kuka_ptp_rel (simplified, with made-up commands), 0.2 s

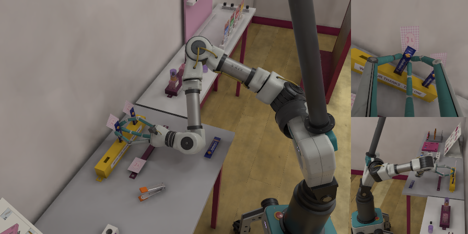R joints 137 28 -139 127 19 -105 -134, 771 -179 105, 90 -42 -9, -42 -91 -2, 22, tips 0 -30 201, 10 5 200, -9 5 200. Torso joints 111. Base. Camera 550 690 947, 1 -74 -68, -100 3 -4

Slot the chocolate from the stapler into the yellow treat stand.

PTP_REL {A1 -0.52, A2 -0.21, A3 -0.21, A4 -0.08, A5 -0.28, A6 -0.30, A7 0.40}
GRIP(6.5)
